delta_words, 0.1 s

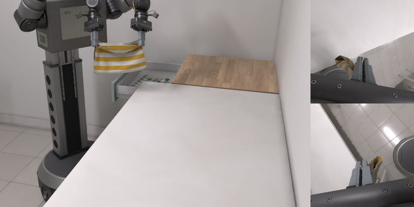R -298 481 1794, 3 87 -50, -74 36 57, 3. L -63 480 1808, 3 86 -50, -68 -35 -65, 3. Base. Camera 1596, 0 41 91, 100 -1 0

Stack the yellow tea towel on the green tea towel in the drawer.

R left 1 up 1 away 1 ccw 1 close 3 L up 1 ccw 1 close 3 B500500565
